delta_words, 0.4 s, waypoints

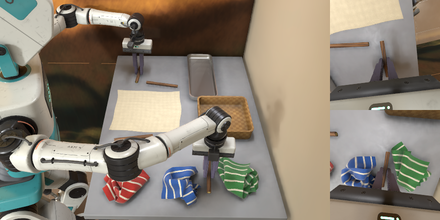R 151 908 652, 0 100 0, 100 0 -9, 14. L -124 922 1253, -1 100 0, -99 -1 11, 15. Base. Camera 938, 0 68 73, 100 0 0

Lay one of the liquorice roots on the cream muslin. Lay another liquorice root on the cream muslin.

R left 6 up 42 away 8 tipaway 0 close 4 L right 0 tipaway 0 close 4
